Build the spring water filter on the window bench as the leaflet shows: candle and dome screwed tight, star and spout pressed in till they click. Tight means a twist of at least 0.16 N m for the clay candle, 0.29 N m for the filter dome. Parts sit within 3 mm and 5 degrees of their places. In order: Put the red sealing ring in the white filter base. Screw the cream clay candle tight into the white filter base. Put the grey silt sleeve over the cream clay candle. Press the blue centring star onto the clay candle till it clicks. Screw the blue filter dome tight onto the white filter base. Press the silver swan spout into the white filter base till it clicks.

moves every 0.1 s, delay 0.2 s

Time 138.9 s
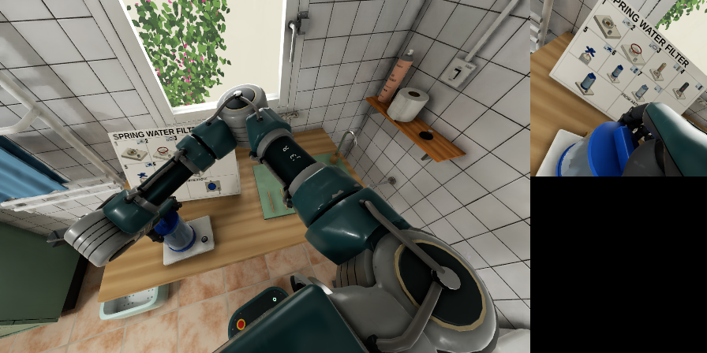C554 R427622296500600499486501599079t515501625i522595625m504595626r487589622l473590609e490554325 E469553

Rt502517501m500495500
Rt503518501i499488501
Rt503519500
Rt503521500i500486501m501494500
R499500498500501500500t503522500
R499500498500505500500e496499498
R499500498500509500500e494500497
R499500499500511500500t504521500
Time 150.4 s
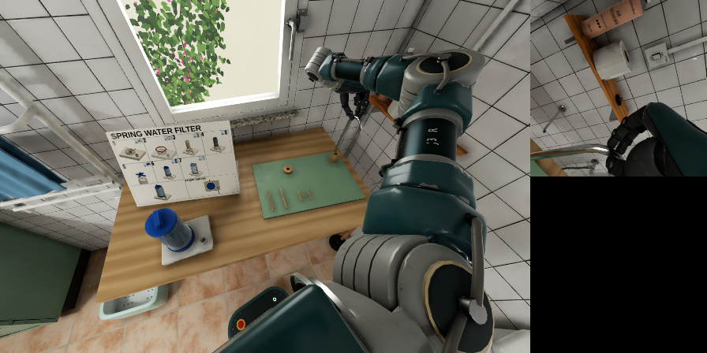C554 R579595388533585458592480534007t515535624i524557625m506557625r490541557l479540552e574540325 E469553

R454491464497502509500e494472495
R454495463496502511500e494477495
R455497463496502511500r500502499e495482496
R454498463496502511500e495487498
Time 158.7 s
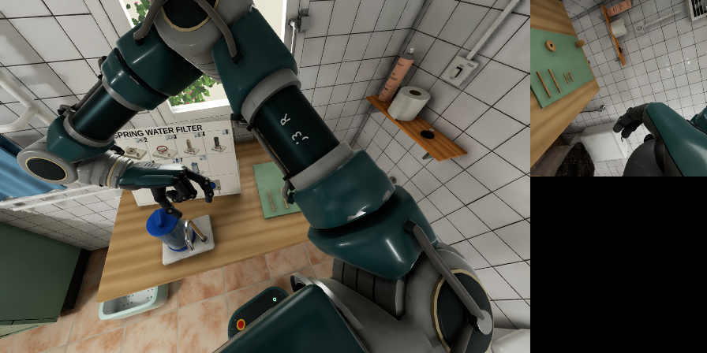C554 R459591294542583463585478547060t515509624i524584626m507584625r490541566l478539559e486515310 E469553

hold
hold
hold
hold
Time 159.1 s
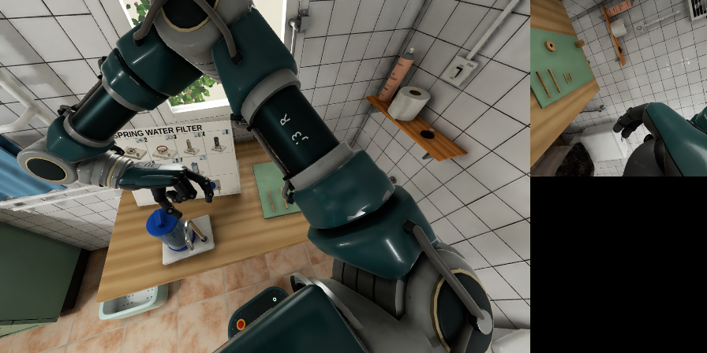C554 R459591294542583463585478547060t515509624i524584626m507584625r490540566l478539559e486515310 E469553

hold
hold
hold
hold
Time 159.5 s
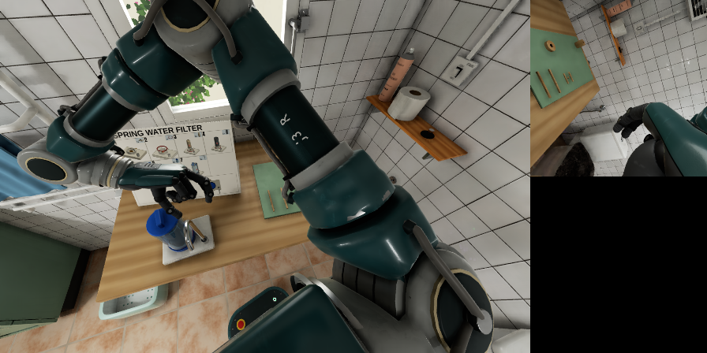C554 R459591294542583463585478547060t515509624i524584626m507584625r490540566l478539559e486515310 E469553

done
